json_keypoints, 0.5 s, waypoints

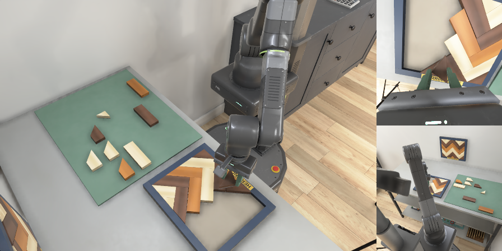R 484 318 80, 0 0 -100, 32 -95 0, 38. Base. Camera 889 605 855, -42 -52 -74, -78 63 0
{"arm": {"points": [483.8, 317.8, 200.1, 474.5, 344.9, 80.1, 493.1, 290.2, 80.2]}, "base": [0.0, 0.0, 0.000]}

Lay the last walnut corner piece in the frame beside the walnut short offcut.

{"arm": {"points": [457.4, 418.6, 190.8, 440.8, 436.3, 70.7, 474.0, 399.8, 70.9]}}
